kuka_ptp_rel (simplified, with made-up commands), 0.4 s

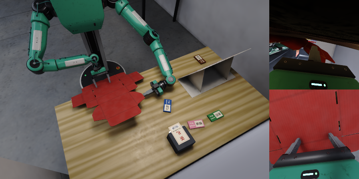R joints 64 19 -103 111 24 -82 95, 503 22 784, 57 8 -82, 14 -99 0, 100. L joints 51 35 -54 38 142 -80 74, 723 297 827, 15 -96 -22, 99 15 0, 0. Torso joints 639. Base. Camera 1278 97 1777, -54 12 -83, 27 96 -3

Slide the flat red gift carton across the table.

L: PTP_REL {A1 -0.60, A2 -2.21, A3 0.37, A4 2.64, A5 -1.26, A6 4.45, A7 1.75}
